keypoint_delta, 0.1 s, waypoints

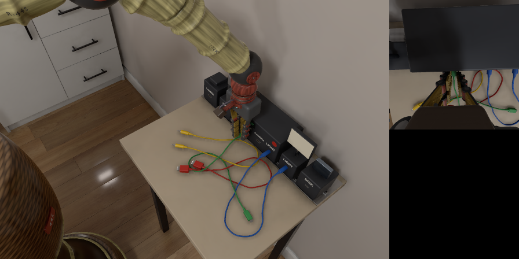R 137 774 606, 8 100 6, 59 0 -80, 13. Camera 828, -1 78 63, 100 1 0

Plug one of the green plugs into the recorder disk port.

R506497505514498495500498515
